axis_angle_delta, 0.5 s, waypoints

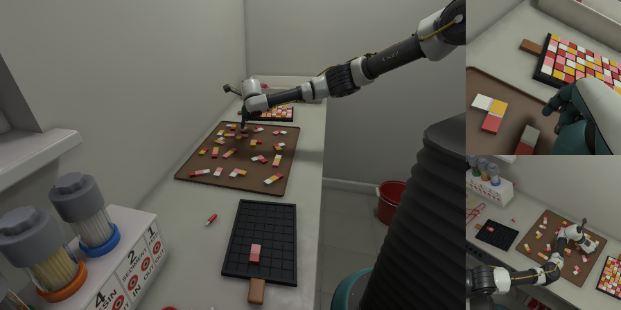R 272 -785 49, 17 -19 -97, -70 -71 1, 38, tips 15 10 125, 15 84 126, 6 44 74, -10 40 66, -21 39 60. Base. Camera 738 133 526, -33 -78 -53, -90 43 -7

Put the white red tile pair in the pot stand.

position: 0.5 -0.1 -3.0; rotation: -0.74 -0.27 -0.61 0.8; gripper: 3.9; thumb: 0.0 0.0 0.0; index: 0.0 0.0 0.0; middle: 0.0 0.0 -0.1; ring: 0.0 0.0 0.0; little: 0.0 0.0 0.0
base: 0.0 0.0 0.0
